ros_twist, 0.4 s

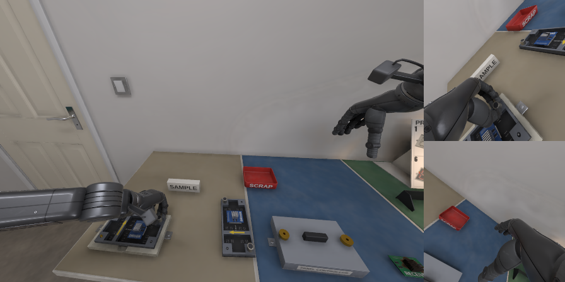R 534 -326 311, 0 0 -100, 100 0 0, 96, tips 15 -12 123, 21 106 124, 4 106 125, -13 107 122, -28 104 102. L 448 223 43, 0 0 -100, -96 26 0, 7, tips 15 -34 124, 25 -59 126, 5 -55 125, -9 -41 57, -21 -41 52. Base. Camera 167 10 498, 87 9 -48, 10 -100 -1

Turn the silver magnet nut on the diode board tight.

right_twist: {linear: {x: 0.000, y: 0.000, z: 0.000}, angular: {x: 0.00, y: 0.00, z: 0.00}}
right_gripper: {position: 0.096}
right_thumb: {thumb_x: 0.000, thumb_y: 0.000, thumb_z: 0.000}
right_index: {index_x: 0.000, index_y: 0.000, index_z: 0.000}
right_middle: {middle_x: 0.000, middle_y: 0.000, middle_z: 0.000}
right_ring: {ring_x: 0.000, ring_y: 0.000, ring_z: 0.000}
right_little: {little_x: 0.000, little_y: 0.000, little_z: 0.000}
left_twist: {linear: {x: -0.001, y: 0.001, z: 0.000}, angular: {x: 0.01, y: 0.01, z: -1.25}}
left_gripper: {position: 0.000}
left_thumb: {thumb_x: 0.000, thumb_y: 0.000, thumb_z: 0.000}
left_index: {index_x: 0.000, index_y: 0.000, index_z: 0.000}
left_middle: {middle_x: 0.000, middle_y: 0.000, middle_z: 0.000}
left_ring: {ring_x: -0.002, ring_y: -0.002, ring_z: -0.001}
left_little: {little_x: -0.001, little_y: -0.002, little_z: -0.002}
cmd_vel: {linear: {x: 0.000, y: 0.000}, angular: {z: 0.000}}
